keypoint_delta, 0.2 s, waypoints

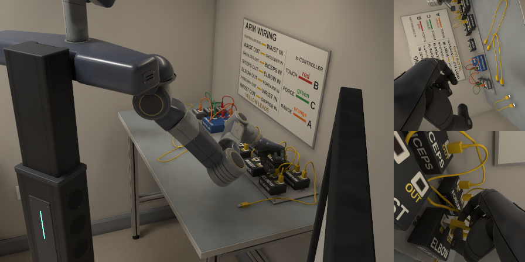R 319 774 1282, 26 76 -60, 93 -4 36, 2, tips 17 33 107, 18 56 110, 7 45 63, -10 43 56, -22 41 51. L -332 584 1619, 39 53 75, -89 1 46, 24, tips 17 -20 106, 17 -74 107, 6 -44 74, -10 -40 66, -21 -39 60. Base. Camera 1637, 1 43 90, 100 -3 0

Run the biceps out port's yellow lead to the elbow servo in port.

R497503506504499503495500499t502514492i503485490m500500500r500499500l501500501 L500500500496500503504500498t500500500i500500500m500500500r500500500l500500500 B500500500
